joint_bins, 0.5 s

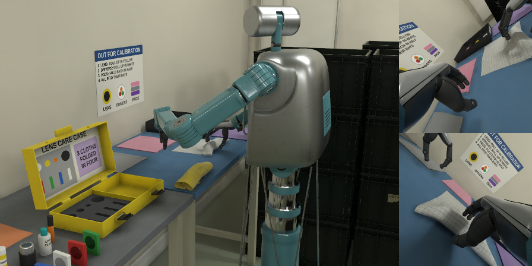R joints 45 51 -95 135 -23 -86 95, 376 -170 854, 35 0 -94, 94 -1 35, 56, tips 15 11 125, 21 82 126, 4 82 126. L joints 54 32 -63 92 64 -41 -12, 531 40 888, 13 -22 -97, -51 82 -26, 40, tips 15 -19 124, 21 -74 125, 4 -74 125. Torso joints 325. Base. Camera -378 1782 1462, 38 -89 -26, -92 -39 1

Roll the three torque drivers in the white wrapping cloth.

125 126 126 124 122 129 130 127 128 132 127 128 125 127 128 125 127 128 128 128 128 128 128 128 106 128 128 128 128 128 128 128 128 128 128 128 128 128
